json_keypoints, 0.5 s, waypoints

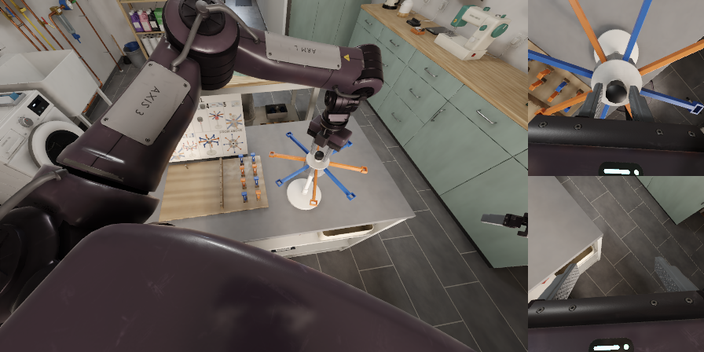R 431 -467 1224, 51 -23 -83, -12 -97 20, 110. L 541 -10 1152, 0 0 -100, -37 -93 0, 37. Base. Head 22 57. Camera 121 23 1609, 50 20 -84, 37 -93 0
{"right": {"points": [369.6, -439.0, 1323.2, 438.4, -403.2, 1210.9, 423.2, -529.8, 1236.5]}, "left": {"points": [541.2, -9.8, 1272.4, 530.2, -36.2, 1152.4, 551.2, 17.2, 1152.4]}, "base": [0.0, 0.0, 0.000], "head": [0.378, 0.998]}

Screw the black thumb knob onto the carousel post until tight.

{"right": {"points": [369.4, -439.0, 1323.0, 438.3, -403.4, 1210.7, 423.0, -529.9, 1236.5]}, "left": {"points": [541.6, -10.8, 1271.7, 533.4, -29.1, 1151.7, 548.5, 8.4, 1151.8]}, "head": [0.381, 0.999]}
